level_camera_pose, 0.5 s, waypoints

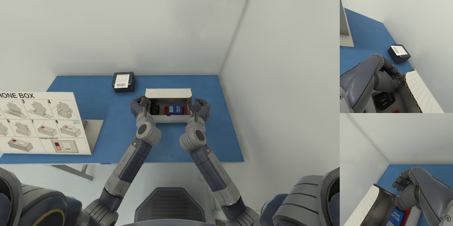R 111 499 411, -34 36 87, 94 11 32, 19, tips 15 30 124, 21 64 125, 4 64 125, -13 65 122, -27 66 109. L -115 506 438, 31 35 88, 95 -10 -30, 0, tips 15 -39 124, 21 -52 125, 4 -53 124, -12 -53 122, -27 -49 109. Base. Head 0 55. Camera 1445, 0 82 57, 100 0 0
R528625353466536587594511532019t500500500i500500500m500500500r500500500l500500500 L471627359531535588595490470000t500500500i500500500m500500500r500500500l500500500 B500500500 E500500

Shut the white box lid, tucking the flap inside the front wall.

R535618338456553572584497554044t500488500i500511500m501512500r500512500l500512500 L472627360532536588595489470000t502481493i500511495m500504498r500505498l500499500 E497499
